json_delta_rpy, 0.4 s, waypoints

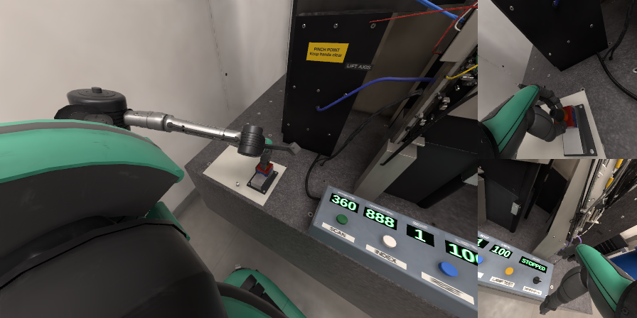R 455 -360 991, 0 0 -100, 100 0 0, 96, tips 15 -12 123, 21 106 124, 4 106 125, -13 107 122, -28 104 102. L 435 300 808, 0 0 -100, -89 -45 0, 24, tips 16 -27 124, 23 -66 125, 6 -65 125, -10 -41 63, -21 -40 56. Base. Head 45 41. Camera 131 59 1258, 42 54 -73, 70 -71 -12

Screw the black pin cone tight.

{"right": {"position": {"x": 0.1, "y": 0.2, "z": 0.1}}, "left": {"position": {"x": -1.3, "y": 0.0, "z": -0.3}, "rotation": {"roll": 0.1, "pitch": 0.3, "yaw": -42.4}, "grip": 0.09, "thumb": {"thumb_x": 1.3, "thumb_y": -25.2, "thumb_z": -8.0}, "index": {"index_x": -0.9, "index_y": 12.9, "index_z": -3.7}, "middle": {"middle_x": 0.2, "middle_y": 13.0, "middle_z": -5.1}, "ring": {"ring_x": 0.1, "ring_y": 0.0, "ring_z": -4.1}, "little": {"little_x": 0.2, "little_y": 0.2, "little_z": -2.9}}, "base": {"forward": 0.1, "left": -0.1, "turn_left": 0.0}}
